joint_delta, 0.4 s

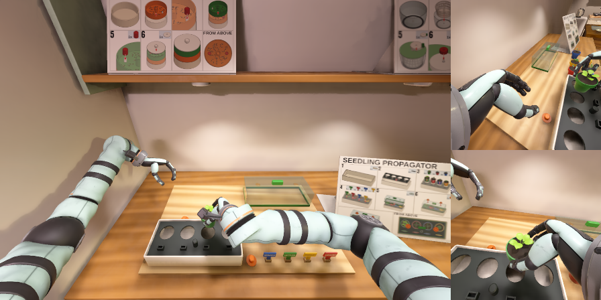R joints 64 31 -66 119 52 -98 153, 448 54 157, 16 59 -79, 96 -27 -1, 35, tips 13 7 105, 13 72 105, 5 38 53. L joints 59 38 -10 55 127 -119 30, 566 226 200, -48 -45 -76, -76 64 11, 32, tips 12 -17 104, 18 -61 105, 4 -62 105. Torso joints 302. Base. Camera 123 1 596, 86 0 -51, 0 -100 0

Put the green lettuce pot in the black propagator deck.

R490277533341457386528485t500514499i501486499m500500500 L500499500499499500499501t500500500i500500500m500499500 B500500500
